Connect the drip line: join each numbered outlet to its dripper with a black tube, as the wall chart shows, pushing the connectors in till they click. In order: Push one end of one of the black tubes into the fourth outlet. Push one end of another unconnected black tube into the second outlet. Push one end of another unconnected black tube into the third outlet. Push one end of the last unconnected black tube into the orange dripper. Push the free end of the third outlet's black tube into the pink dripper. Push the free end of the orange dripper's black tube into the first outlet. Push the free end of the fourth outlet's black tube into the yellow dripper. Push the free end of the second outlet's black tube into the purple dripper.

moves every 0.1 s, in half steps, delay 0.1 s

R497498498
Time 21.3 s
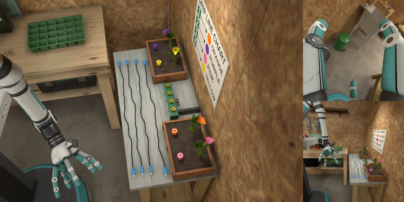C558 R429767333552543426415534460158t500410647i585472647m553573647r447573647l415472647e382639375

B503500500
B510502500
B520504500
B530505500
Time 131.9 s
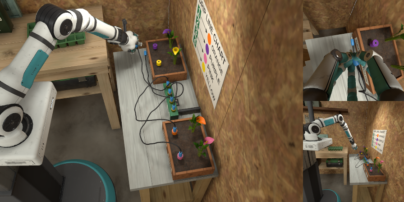C558 R472797529531580552563524426013t500489645i509497644m513509647r486509647l490497644e415672436

R500482493495492497500
R500478486492492497500
R503460488494490494500
R501474484492490495500
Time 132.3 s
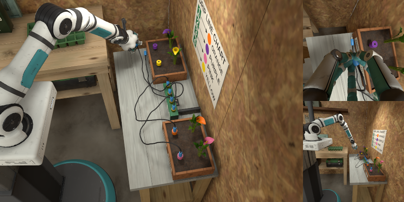C558 R472794529530580551567521428013t500489645i509497644m513509647r486509647l490497644e415670436

R501478491495492497500
R504482490495492497500
R508478484487484490500
R511476474479476485500
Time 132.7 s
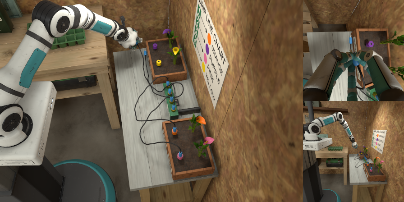C558 R473790527529582550572516432013t500489645i509497644m513509647r486509647l490497644e415667434

R517478468474472481500
R525484464467470477500
R530494460462470474500
R534504460460472470500
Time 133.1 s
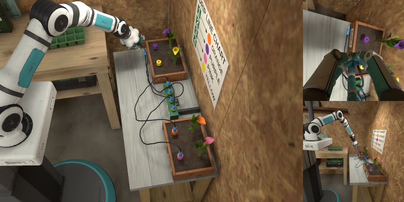C558 R477786521532586539585493447013t500489645i509497644m513509647r486509647l490497644e415664432

R538510462460474466500
R539516468461474464500
R542518474463474461500
R546522479464476459500
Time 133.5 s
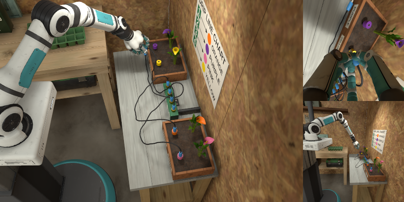C558 R486788512546586522587460472013t500489645i509497644m513509647r486509647l490497644e415667434

R547522485465476457500
R549522493469474455500
R543524499475476456500
R522536499486486473500
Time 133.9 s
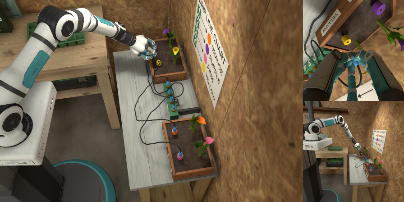C558 R498793509568572512573431501013t500489645i509497644m513509647r486509647l490497644e416677438

R503540499
R495526497
hold
hold
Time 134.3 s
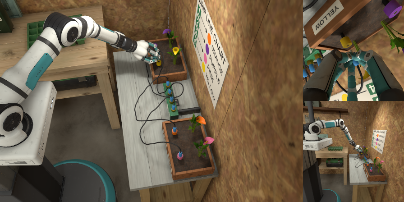C558 R501800509575564513564424510013t500489645i509497644m513509647r486509647l490497644e417685441

hold
R497504501492500505500
R497508501488500509500
R497508501490500508500t500504498i496501498m489494495r511495495l504501498
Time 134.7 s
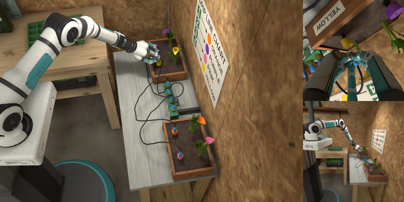C558 R501801509575566511565425512013t500489645i509497644m513509647r486509647l490497644e417686441

R499506497t500505497i495502497m489493494r512493494l506502497
R502506497t500504498m489494495r511494495l505501498
R505504496t500503498i497501498m490495495r510496495l503501498
R500506496
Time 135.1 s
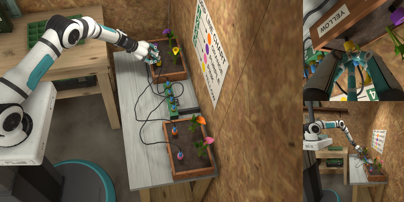C558 R501803510572569508567428515013t500489645i509497644m513509647r486509647l491497644e417688441

R495508497
hold
hold
hold
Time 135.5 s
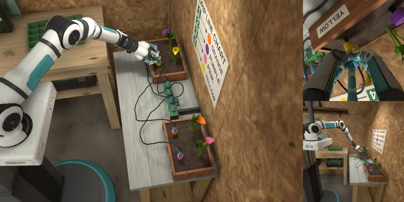C558 R501803510572568508567427515014t500489645i509498644m513510647r486510647l491498644e417689442

R498498496
R496490495
R495486497
R495484497r511494495l504501498
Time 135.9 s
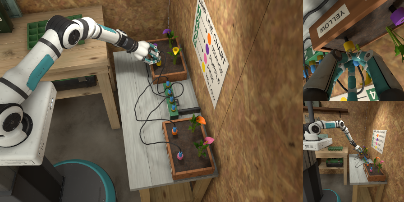C558 R501803509572569508567428515013t500489645i509498644m513510647r486510647l491498644e417688441

Rt500504498i495501498m489493494r511493495l505501498
Rt500503499i497501499m490494495r510495496l503501499
hold
Rl503501498
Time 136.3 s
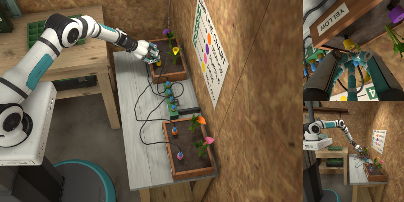C558 R500801509572569508567428515013t500489645i509497644m513509647r487509647l491497644e417687441

Rt500504498
R497498501503500499500
R497500501
R498504499
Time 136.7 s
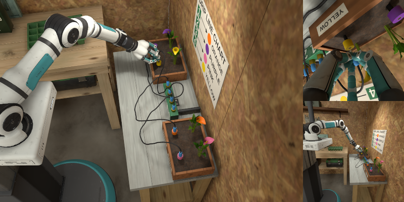C558 R500801510572569509567427514013t500489646i509497644m513510647r487509647l491497644e417687441

R499506497
R502506497
R504504498
R501504498
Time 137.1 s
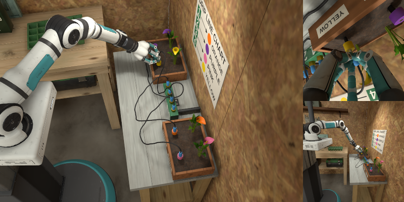C558 R501803510572568509567427514013t500489646i509498644m513510647r487509647l491497644e417688441

R497506498
hold
hold
hold
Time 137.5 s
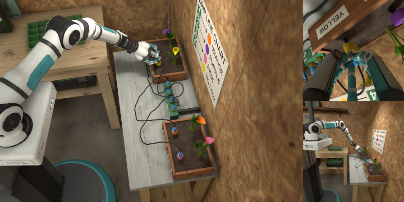C558 R501804510572568509567427514013t500489646i509498644m513510647r487510647l491498644e417689442

R498504496
R498508496
R498510496r510494495
R498510496
R498512496
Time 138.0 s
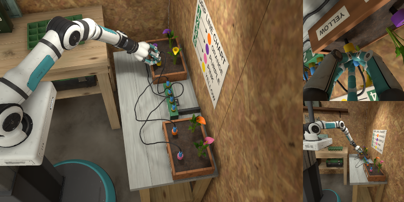C558 R501805510573568509567427514013t500489646i509498644m513510647r487510647l491498644e417690442

R498514496i496501498r511494495l504501498
R499510497t500505498i495501497m489493494r511493494l505501498
R499512497t500505497i494501496m489492493r512492493l506501497
R499512497t500506497i493501496m488490493r513491493l507502496
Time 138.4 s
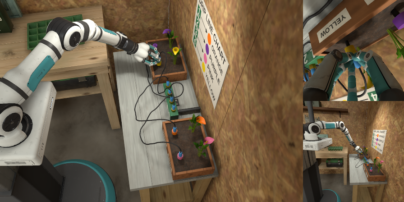C558 R501806510573568509567427514013t500489645i509498644m512510647r487510647l491498644e418692442

Ri493501496m488490492r512490492
R500506496t500501499i498500499m492494495r508494495l502500498
R500502496502500501500t500492501i508496502m498503498r502503498l493497501
R500500496506500499500t500486501i514494502m502509499r498509499l486495502
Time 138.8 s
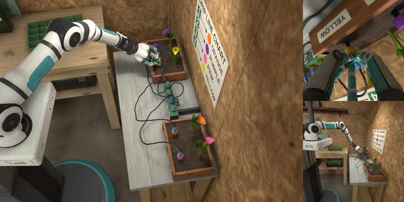C558 R501806510573568509567427514012t500490645i508498644m512510647r487509647l491498644e417692442

R499494494508500498500t500486502i514495503m503510500r498510500l486495503
R498470496t500485503m502510500r498510500
R497448498t500493502m501509501r500509501
R495460497t500499500m500505500r501505500
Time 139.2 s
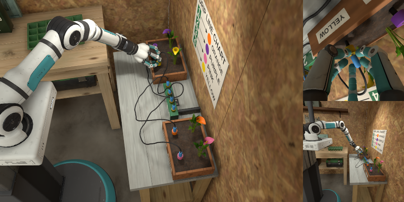C558 R501804510573567512566426511031t500477646i521493646m515518646r484518646l478493646e418689441

Rt500501500m500500501r501501500
Rm499498500r501498500
R498498499t500502500i498500500m500498500r500499500l502500500
Rt500505500i495501500m498497500r502496500l505501500
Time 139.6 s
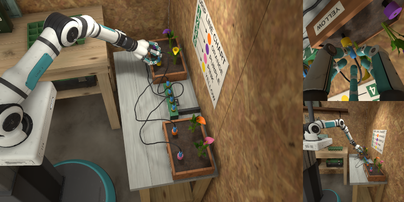C558 R501800510573567512566426511036t500475647i523493647m515521647r485522646l477493647e417685441

Rt500508500i491503500m496494500r503494500l508502500
Rt500510500i489504500m494492500r505492500l510503500
Rt500508500i494502500m493490500r507491500l505502500
Ri494502499m497495499r505494500l506502499
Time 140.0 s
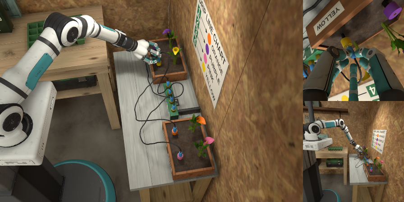C558 R501800510573567512566426511023t500483647i516495647m512517647r488517647l483494647e417685441

Rt500504500m496495500r503496500l505502500
Rt500502499i496501498m497496498r502497498l503501498
Rt500508496i488504493m492489493r507490493l511503494
Rt500501499i499500499m498498498r502498498l502500499
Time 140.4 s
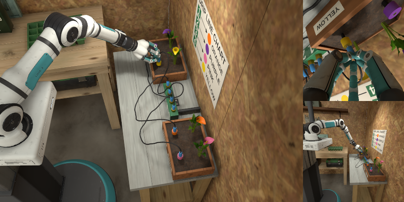C558 R501799510573567512566426511011t500488647i511497647m508511648r491512647l488497647e417685441

Rt500506497i492502496m494492495r506492495l508502496
R498504496t500510494i486504491m490487490r510487491l514504491
R499510497t500514492i481506488m487483487r513483488l519506488
R499514497t500512493i483505489l517505489
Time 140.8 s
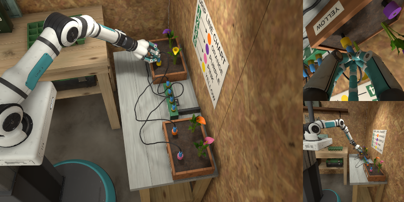C558 R501800510573567512566426511007t500490646i509498645m507509646r492510646l491498645e417685441

R498516496m488485488r511485489
R496522495t500506496i490502494m492489492r508489493l510502494
R496526495t500503499i495500498m495493496r504494497l505500498
R496530495i495500497r504493496
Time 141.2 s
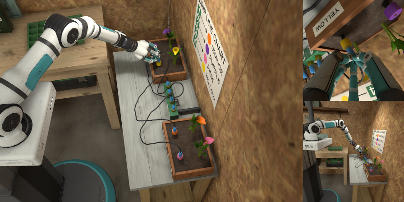C558 R501801510574566512565425510007t500491645i508499645m507510647r493511646l492499645e417687441

R496528495
R496524495t500499501i501498501m499498500r500495500l499497502
Rm499497499r501492499
Rm499495498r501490498l499497501
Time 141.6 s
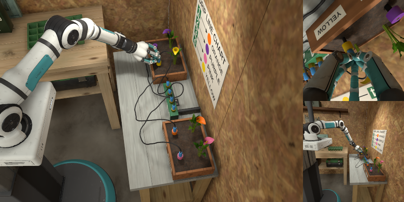C558 R500803510574566512565425510011t500490646i509498646m507512648r493516648l491500646e417689442

Rm497494498r503487497
Rt500500499i500499499m497495497r503486495l500499499
R500510496t500497500i503498500m499498498r501488495l497498500
R500502496t500493499i507498500m501502497r498491494l493497500
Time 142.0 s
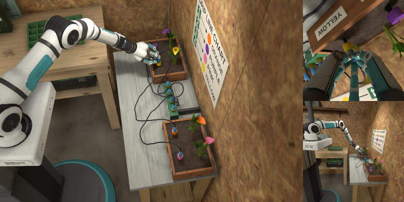C558 R500803510575566512565425510013t500488647i511497647m509511648r492516650l489497647e417689442

R499498494t500491500i509497500m504506497r496495494l490496500
R493496496t500489499i511497500m507511497r493500494l489496500
R463480491t500489500i512496500m509514498r492508496l488496500
R424468486502500501500t500488500i512496500m508512501r492514501l488496500
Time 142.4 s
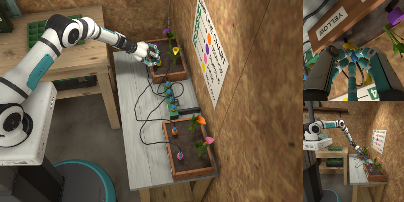C558 R499803510573567512566426511025t500478646i520494646m513517644r487511643l479494646e417688441

R421464491508506510500t500491500i510497500m506508502r495514503l490497500
R440472498515516521500i506498500r498510504l494498500
R460482503521524530500
R471488508524528534500t500498500i502499500m500501501r499503501l498499500
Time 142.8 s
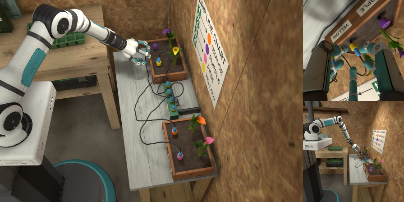C558 R485797508567573512574432500049t500467646i531490646m520526646r481526646l469490646e411676441

R476492511525528535500t500495500i504498500m502504501r497504501l496498500
R475492513527528536500t500492500i507497500m504507501r495507500l493497500
R477494514527528536500t500490500i510497500m506509500r494509500l490497500
R481496516524528536500t500489500i511497500m507509500r493509500l489497500
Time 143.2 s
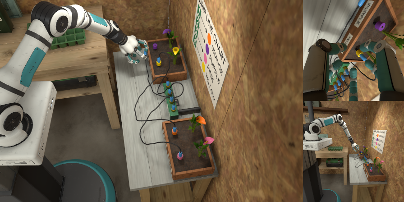C558 R479796511549586515585456472061t500461646i536488646m522531647r477531647l464488646e412671438

R481500519524526536500t500489500i512496500m507510500r493510500l488496500
R480502521525526535500t500489500i512496500m507510500r493510500l488496500
R483504520525528535500t500489500i512496500m507510500r493510500l488496500
R484504518527528536500t500489500i512496500m507510500r493510500l488496500
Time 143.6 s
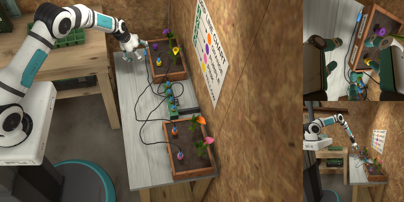C558 R475797516530593524585486449088t500448646i549484647m530542647r470542647l451484647e415671436

R486506519527526536500t500488500i512496500m507510500r493510500l489496500
R487508520525526535500t500488500i511496500m507510500r493510500l489496500
R489510521525528535500t500488500i511496500m507510500r493510500l489496500
R491512522527528536500t500489500i511497500m507510500r493510500l488497500
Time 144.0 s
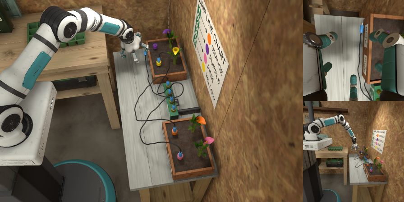C558 R472799522512592537572518433116t500433647i563479647m538553647r461553647l438479647e419673435

R492514521527528536500t500488500i511497500m507510500r493510500l488497500
R495514520527528536500t500489500i511497500m507509500r493509500l488497500
R497516517527526536500t500488500i511496500m507509500r493509500l489496500
R497518517527526536500t500491500i511496499m507509499r493509499l489496499
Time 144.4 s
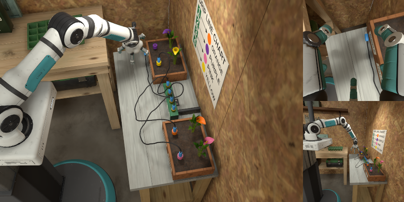C558 R470802527498585553548548426146t500419647i576475647m547565647r453565647l423475647e424679434

R499520516527528536500l493497500
R501520513527528536500t500497500i504499500r498503500
R505520510527528533500m501501500
R507520507527526533500t500499500
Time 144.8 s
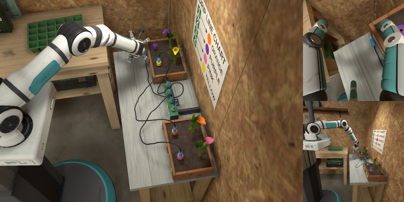C558 R471806531490571570517570431158t500411647i586472646m553573646r447573646l414472647e429688433

R505514503518518523500
hold
R498496499
hold
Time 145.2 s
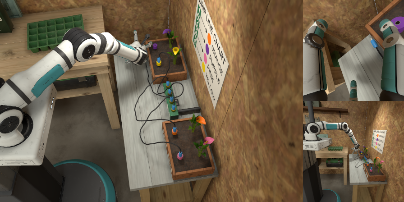C558 R472809533489562578500578438158t500410647i586472647m553573646r447573647l414472647e431695432

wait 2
R497498498
hold
R495498497
hold
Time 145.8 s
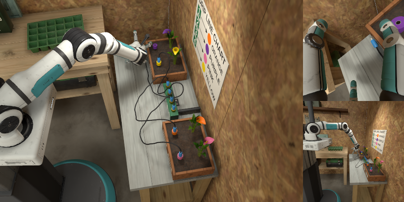C558 R472809533489562578500578438158t500410647i586472647m553573646r447573647l414472647e431695432

hold
hold
R500506533
R503514568
R501520578
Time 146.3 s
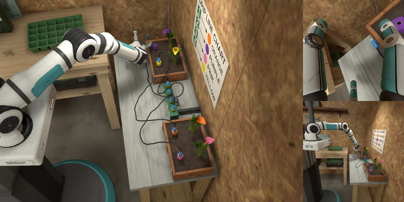C558 R472809535489562578500578438158t500410647i586472647m553573646r447573647l414472647e431698433

R502518572
R504520547503502499500
R504522517
R503520499
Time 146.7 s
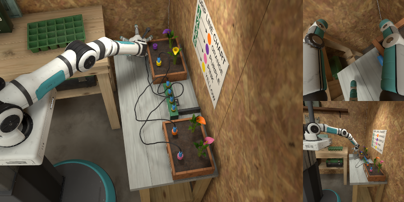C558 R473814550488562578500578438158t500410647i586472647m553573646r447573647l414472647e427717436

R500516496
R489512498
R479502496t500501500i499500500m501500499r500499500l501501500
R473502490506498501500t500505500i496501500r502496500l505502500
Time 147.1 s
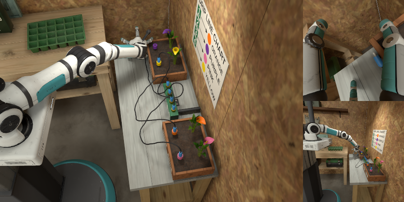C558 R473818550489562578500578438158t500410647i586472647m552570647r447573647l414472647e427722435

R477502481515500502500t500503501i496501501m496498501r502496501l504502501
R479504477513494501500t500507502i490503503m492493503r506492503l510503503
R478506479506488501500t500507502i489504503m491492503r507491503l510503503
R476508482501488503500t500508502i489504503m491493503r507491503l511503503
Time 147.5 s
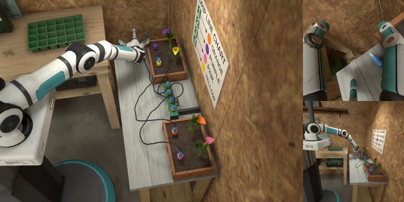C558 R469818548488556582501582443153t500414648i581474648m551565648r450568648l419474648e427717436

R476506485t500505501i492503501m494496501r505493501l508503501
R477506488t500506501i492503501m494496501r505493501l509503501
R478506491t500504500i494502500m495498500l506502500
R484498492498498499500t500507500i491503500m493495500r506492500l509503500
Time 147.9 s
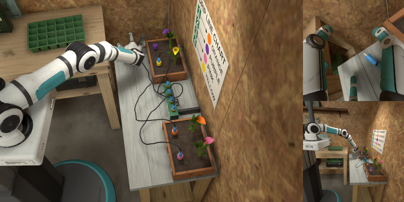C558 R464820545483556581504582443130t500423650i569478650m543555651r457558650l431478650e427715436

R492490495496494495500t500509499i489503499m492494498r507491499l510503499
R499486494496490495500t500510499i488504499m492492498r508490499l512504499
R501484494496490495500t500511499i488504498m493491498r507491498l512504498
R503484492494492494500t500495498i512496497m508511497r493510497l487496497
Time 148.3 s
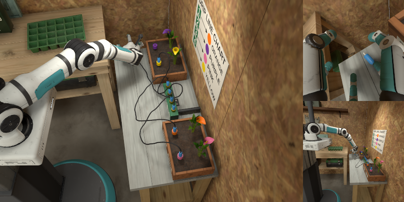C558 R462820544481559579508581442108t500433649i557481650m535548649r465549650l442481650e427713436

R503486492493492493500t500496498i512496497m507510498r493510497l487496497
R504488490494492494500t500499498i509497498m505507498r495507498l490497498
R506490490494490494500t500507499i497501499m498498499r501498499l502501499
R507492488494490494500t500510500i492503500m495493500r505493500l508503500
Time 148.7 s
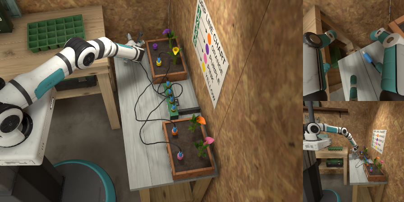C558 R464818543479563575515578439118t500433647i564479647m539554647r461554647l435479647e428710436

R508492486494492494500t500511500i489503500m494491500r506491500l510503500
R511492486494492494500t500509500i489504500m493491500r507491500l510503500
R515494483494492494500t500505500i489504500m493491500r507491500l511503500
R516498482494492494500t500505500i489504500m493491500r507491500l511503500
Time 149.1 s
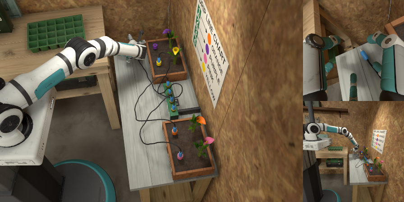C558 R466817540477567571523574437096t500445647i554482647m533545647r467546647l444482647e429710435

R519498481493490493500t500507500i489504500m493490500r507490500l511504500
R520498479493490493500t500509500i488503500m493490500r507490500l511504500
R520500479494492494500t500511500i488504500m493490500r507490500l512504500
R512500484t500511500i495502500m497495500r503495500l512504500
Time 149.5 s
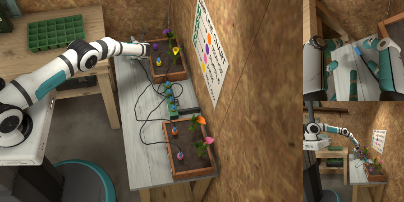C558 R471817537476572566531570435073t500453647i541487647m525535647r475535647l457486647e431711434

R504498490498498499500t500511500i495502500m497495500r503495500l506502500
Rt500505500i496501500r502497500l505501500
Rt500502500i496501499m497496499r503496499l505501499
Rt500501500i498500500m499499500r501499500l501500500
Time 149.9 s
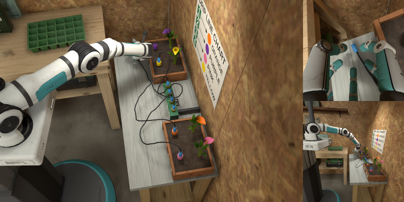C558 R473817535476573564533568435054t500465647i534489647m521528647r479529647l467489647e431712433

R497496498
Rl499500500e500504500
Rt500501500
Re499504502
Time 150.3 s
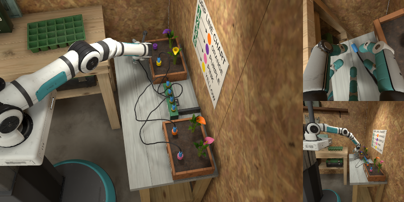C558 R473817535476573564533568435052t500466647i532489647m520527647r480527647l468489647e431712433

R498492499e500502500
Re499506502
hold
hold
